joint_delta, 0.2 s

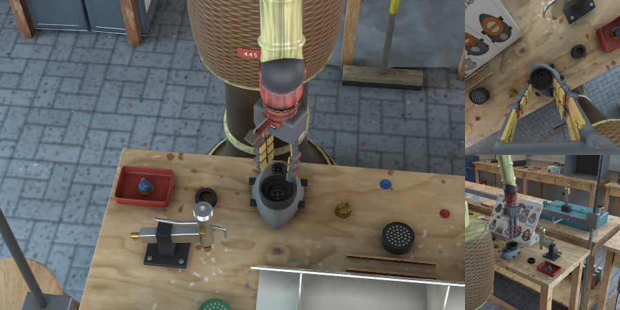R joints -14 19 47 96 -2 18 -138, 484 113 145, 0 -1 -100, -43 -90 1, 52. Torso joints 430. Camera 1411 261 1405, -59 -15 -79, -21 98 -4

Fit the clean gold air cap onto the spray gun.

R430524494474532505411500
